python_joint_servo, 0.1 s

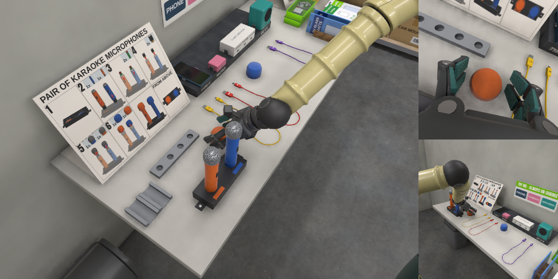R joints 112 22 48 113 39 41 98, 776 54 37, 61 31 -73, 44 -90 -1, 82. Torso joints 638. Base. Camera 287 470 815, 49 -38 -79, -61 -79 1
arm.servo_j([1.947, 0.381, 0.842, 1.971, 0.681, 0.707, 1.706])
arm.gripper.move(0.082)
torso.move(0.638)
base.move(0.000, 0.000, 0.000)

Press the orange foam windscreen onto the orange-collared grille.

arm.gripper.move(0.042)
